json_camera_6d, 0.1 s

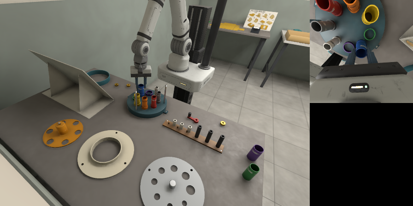R -82 -100 882, -5 77 63, -99 6 -14, 34. Base. Camera 578, 5 -77 -63
{"arm": {"position": [-0.082, -0.100, 0.882], "rotation": [0.147, 0.633, -0.760, -0.988, 0.057, -0.144], "gripper": 0.034}, "base": [0.000, 0.000, 0.000]}

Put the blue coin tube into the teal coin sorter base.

{"arm": {"position": [-0.082, -0.099, 0.882], "rotation": [0.147, 0.633, -0.760, -0.988, 0.058, -0.143], "gripper": 0.049}, "base": [0.000, 0.000, 0.000]}
